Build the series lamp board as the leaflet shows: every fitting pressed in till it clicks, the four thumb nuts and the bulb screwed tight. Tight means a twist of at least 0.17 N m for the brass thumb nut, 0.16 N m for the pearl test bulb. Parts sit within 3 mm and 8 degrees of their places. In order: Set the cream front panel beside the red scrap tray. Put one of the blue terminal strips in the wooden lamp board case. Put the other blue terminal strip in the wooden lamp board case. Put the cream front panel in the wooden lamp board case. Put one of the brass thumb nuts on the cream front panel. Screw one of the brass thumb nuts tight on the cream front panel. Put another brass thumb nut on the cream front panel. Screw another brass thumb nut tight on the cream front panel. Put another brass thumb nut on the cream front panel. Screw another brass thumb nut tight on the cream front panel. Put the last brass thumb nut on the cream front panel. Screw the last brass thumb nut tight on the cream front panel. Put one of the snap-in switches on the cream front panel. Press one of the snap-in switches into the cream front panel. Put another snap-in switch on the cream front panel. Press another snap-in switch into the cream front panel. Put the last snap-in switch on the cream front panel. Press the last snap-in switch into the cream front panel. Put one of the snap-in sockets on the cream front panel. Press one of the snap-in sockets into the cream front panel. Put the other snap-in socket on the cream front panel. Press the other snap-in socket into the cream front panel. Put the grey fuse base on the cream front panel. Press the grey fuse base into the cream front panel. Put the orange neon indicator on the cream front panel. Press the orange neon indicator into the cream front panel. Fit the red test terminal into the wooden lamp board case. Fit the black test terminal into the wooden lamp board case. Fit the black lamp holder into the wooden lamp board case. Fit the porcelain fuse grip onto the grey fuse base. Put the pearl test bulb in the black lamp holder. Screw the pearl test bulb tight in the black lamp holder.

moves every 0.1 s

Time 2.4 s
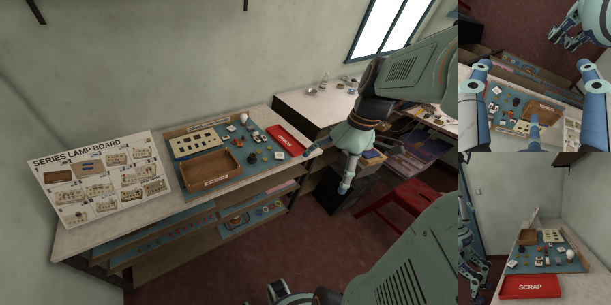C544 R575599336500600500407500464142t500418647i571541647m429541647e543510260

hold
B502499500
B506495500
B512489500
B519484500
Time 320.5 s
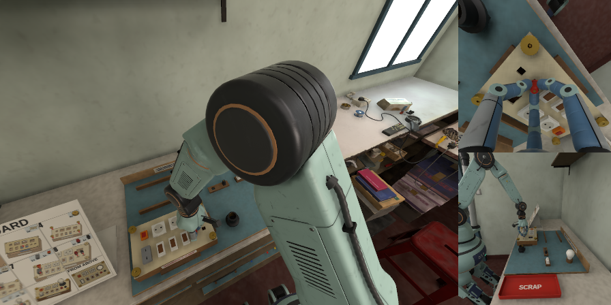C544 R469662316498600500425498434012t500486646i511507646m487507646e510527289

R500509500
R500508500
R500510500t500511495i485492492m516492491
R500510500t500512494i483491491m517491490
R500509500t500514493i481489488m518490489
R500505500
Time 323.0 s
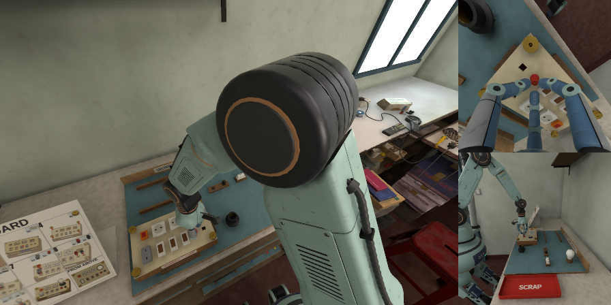C544 R469657316498600500425498434016t500484646i514508647m486508647e513525287

hold
R503498507t500498500i502501500m498501500
R508495520
R515495536500499499500t500498500
R520497549
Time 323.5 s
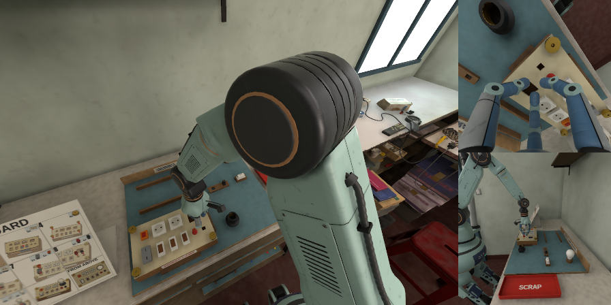C544 R474655328498600499425498434021t500482646i516509647m484509646e515525290

R523500556500499499500
R524503558
R524505559501499499500
R524507559501498499500
R523509556
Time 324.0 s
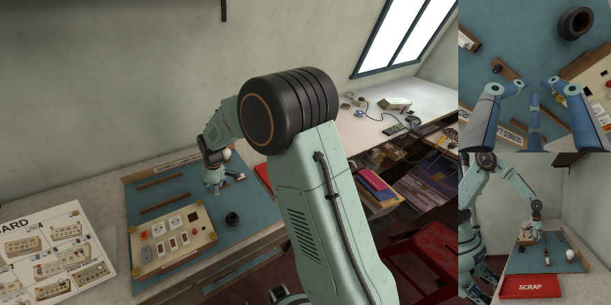C544 R487657359499600499427499432021t500481647i516509647m484509646e518534304

R522511553501499499500
R518512542
R512513529
R506511516
R502505506
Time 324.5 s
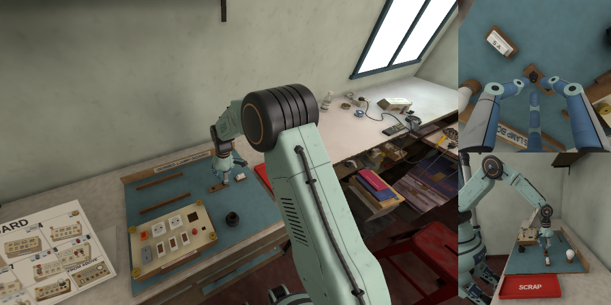C544 R494663376500600499427499431021t500481647i516510647m484509646e520544316

R500501501
hold
hold
R499506500500499500500
R499513500
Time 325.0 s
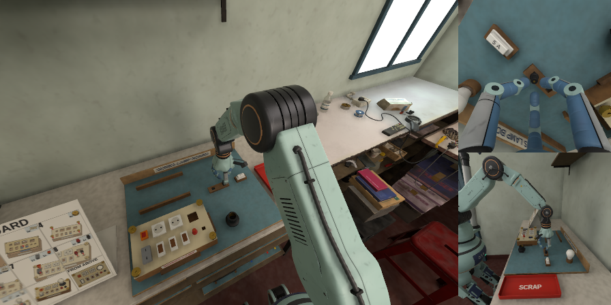C544 R494665377500600499428500431021t500481647i516510647m484509646e520545317

R499515500
R500515500501500500500
R500512500
R500507500
R500503500
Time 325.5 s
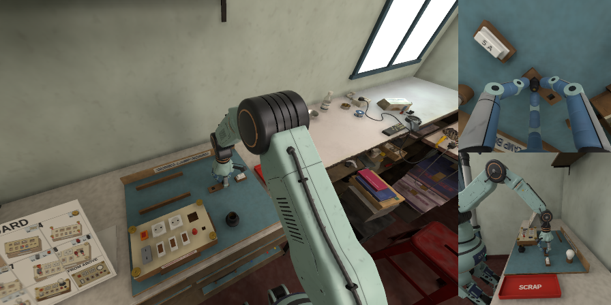C544 R494671377500600500428500431021t500481647i516510647m484509646e519549319

hold
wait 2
Rt500505500i496497500m504498500
hold
Rt500505500i496497500m504498500
Rt500501500m500499500
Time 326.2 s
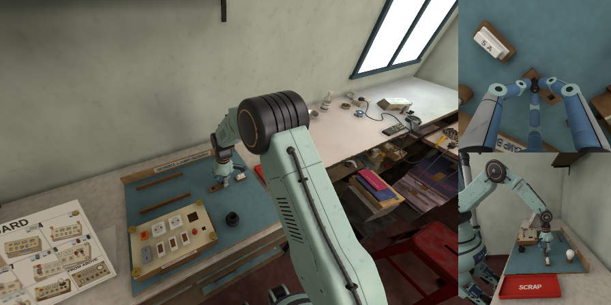C544 R494671377500600500428500431014t500485647i513508647m487508647e519549319

Rt500506497i493496496m507496496
Rt500511494i486492491m514492491
Rt500515492i481489488m519489488
hold
R500496500i483490489
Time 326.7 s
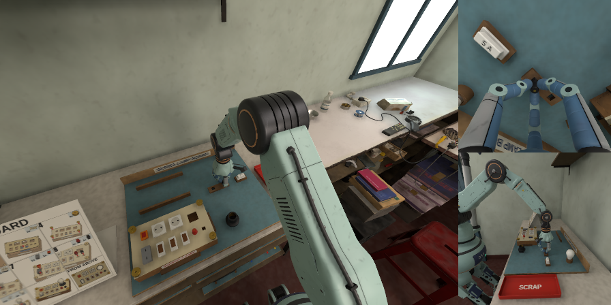C544 R494671377500600500428500431011t500487646i511507646m488507646e518549319

R500489500
R498481494
R495476483
R491476469499501500500
R487480457
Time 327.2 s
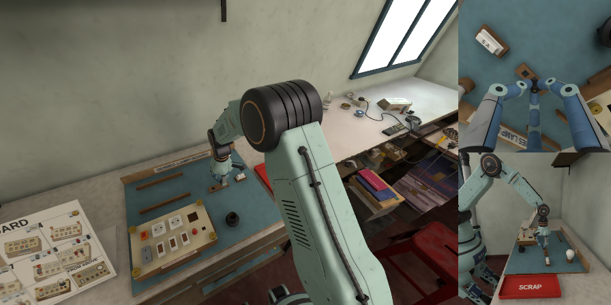C544 R491661369500600500427500431011t500487646i511507646m488507646e519540312

R485484450500502500500
R484487448
R483490447499501500500
R483492446499502500500
R484494446
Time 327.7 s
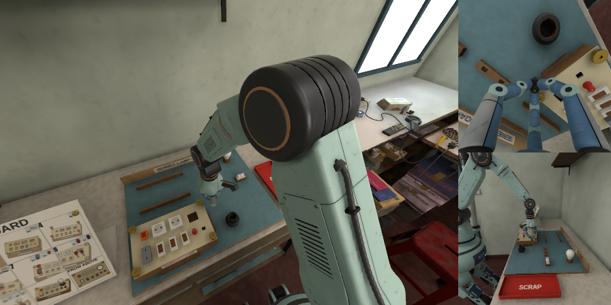C544 R483654341500600501425501434011t500487646i511507646m488507646e518527295

R485497449499501500500
R487500457498501500500
R490504468498501500500
R494507480499501500500
R497508491
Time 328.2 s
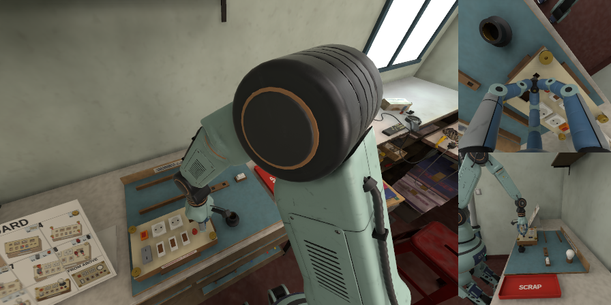C544 R477655320500600500424500435011t500487646i511507646m488507646e516523287

R499507498
Rt500514492i484489489m518491489
hold
hold
R501501501499494501500
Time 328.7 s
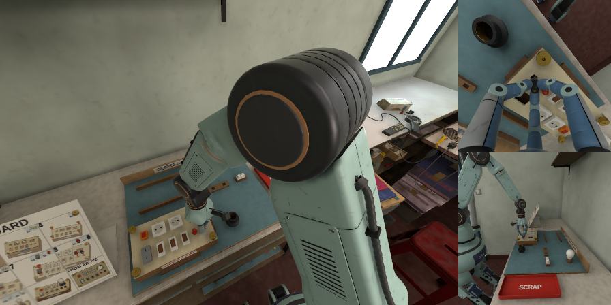C544 R477657320500600500424500435011t500487646i512507646m488507646e515524288

R501503502499488501500
R501504502499491501500
R500504500
R500505500
R500505500
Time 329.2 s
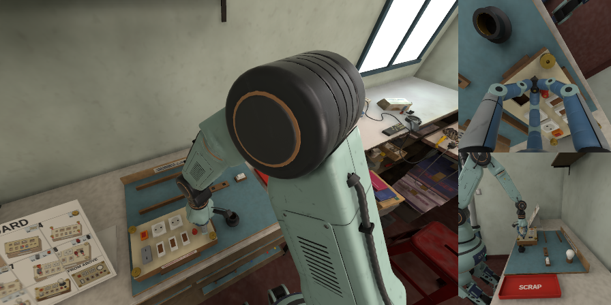C544 R477659320499600498432498427011t500487646i512507646m488507646e515525290

hold
hold
hold
R500504500
R500509500
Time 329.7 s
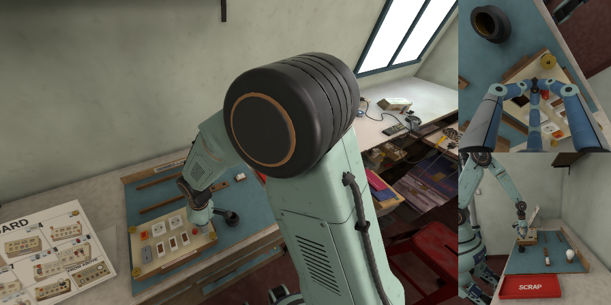C544 R477660320499600498432498427011t500487646i512507646m488507646e514526290

R500510500
R500508500
R500508500
R500510500
Ri482490489
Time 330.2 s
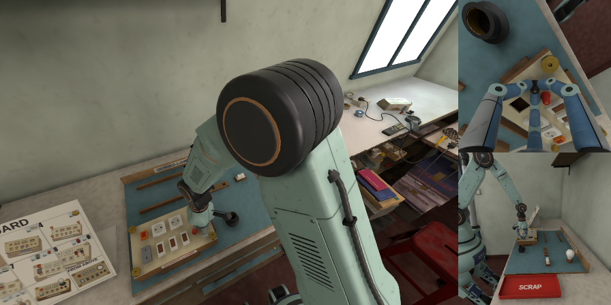C544 R476663320499600498432498427010t500487645i512507645m489507645e512528292

hold
R500504500
R500501500
R500498500
R500496500
R500496500
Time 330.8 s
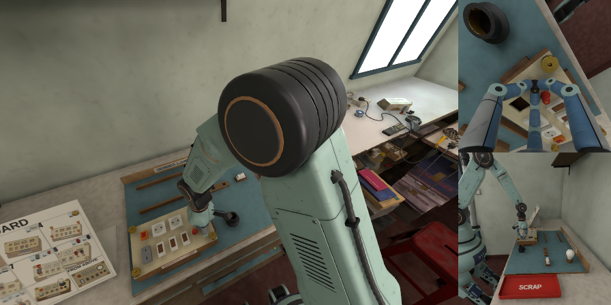C544 R477663320499600498432498427011t500487645i512507646m488507645e513527291

hold
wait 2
Rt500507497i491495495m509494495
Rt500499500i499500500m501500500
Ri501500500m499500500
hold
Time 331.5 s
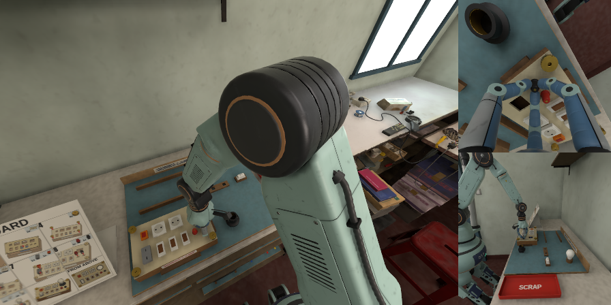C544 R477662320499600498432498427014t500486646i513508647m487508646e513527291

R500497500m500500499
R500494500
R500491500
R500487500i500501500
R501488499t500499501i501501500m499500501
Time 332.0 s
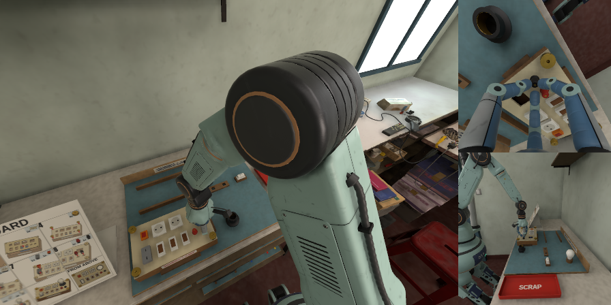C544 R477658320499600498432498427013t500486646i513507646m487508645e515525289

Rt500498501
R500499500
hold
Rt500499500m499500500
R505498502501501500500t500487500i511506500m489506500
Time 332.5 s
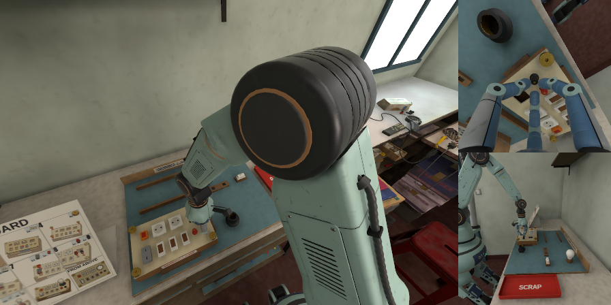C544 R477656320499600498432498427016t500484646i514508646m486508646e516524288

R515494506501504500500t500486500i513507500m488507500
R528495512500507499500t500489500
R540499517500509499500
R545505519500510499500
R542510518501510499500
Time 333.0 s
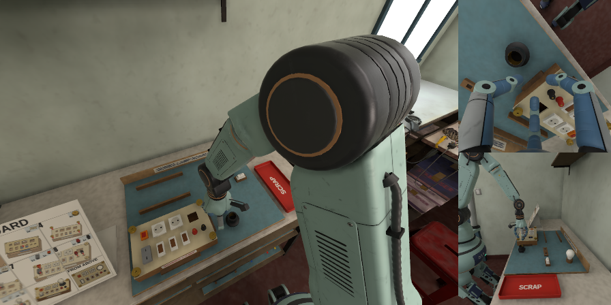C544 R493656327499600499422499437044t500470647i526515646m474515646e524522289

R533513514501508499500
R521514509501505499500
R510512504500502499500
hold
hold
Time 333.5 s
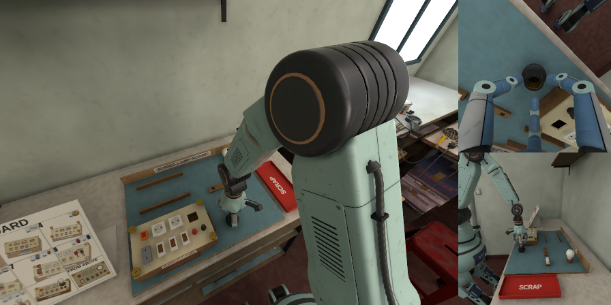C544 R503661331500600499418500443044t500470647i527515646m474515646e525524294

R500500500
hold
R500503501
R500509501501499500500
R500514501
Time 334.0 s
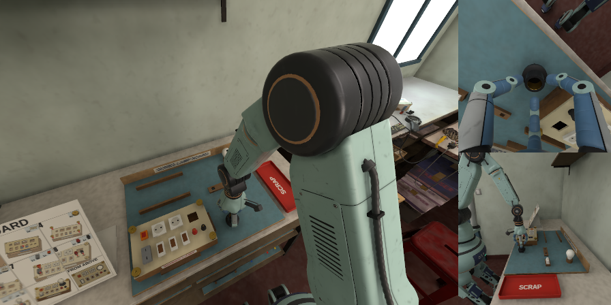C544 R503663332500600500418500443044t500470647i527515646m474515646e525525296

R500516500
R500514500
R500510500
R500506500
hold
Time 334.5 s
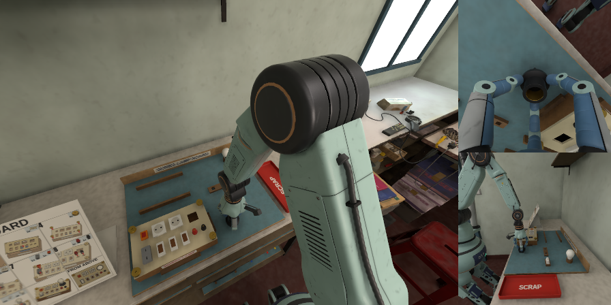C544 R503670332500600500418500443044t500470647i527515646m474515646e522529300

hold
hold
Rt500511500i491495500m509495500
hold
Rt500502500i496498500m503498500
Rt500504497i494497497m507496496
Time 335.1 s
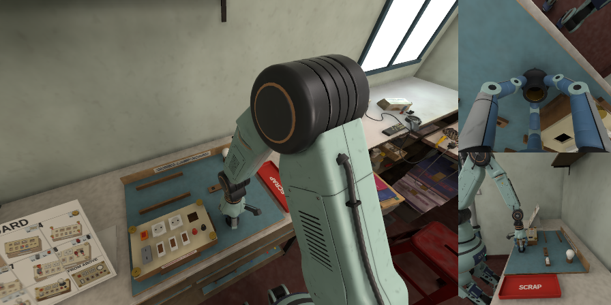C544 R503670332500600500418500443034t500476648i522513647m478513647e522529300

Rt500511494i486492493m515492492
Rt500518492i479488489m521488488
R500498500
R500494500t500515493i481489490
R494485500500499500500
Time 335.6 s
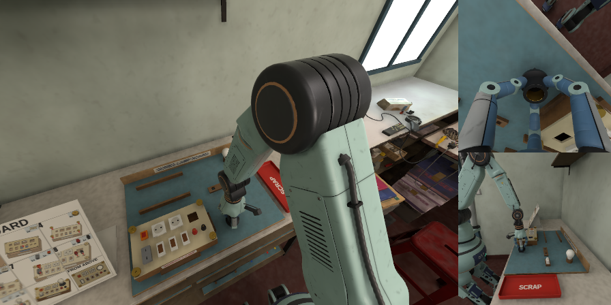C544 R503669331500600500418500443031t500477646i521512646m479512646e523528299

R482474499500498500500
R467469499500498500500
R452472499500497500500
R443478499499496500500
R441485499499496500500
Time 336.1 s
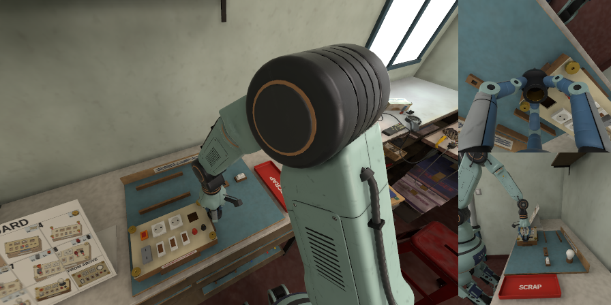C544 R483654331501600500421501439031t500477646i521512646m479512646e519524291

R448493499499496500500
R460500499
R475505500500498501500
R490508500
R498507500
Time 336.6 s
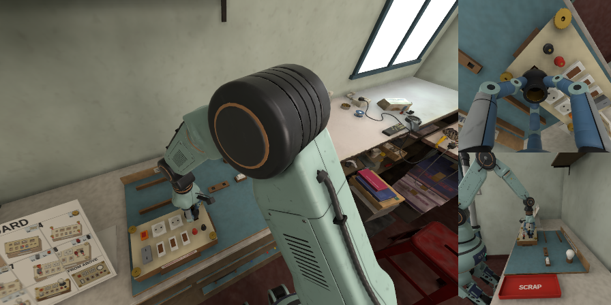C544 R465654331501600500424501435031t500478646i521512646m479512646e510529293

hold
hold
hold
R501502501499500502500
R502504502498499503500
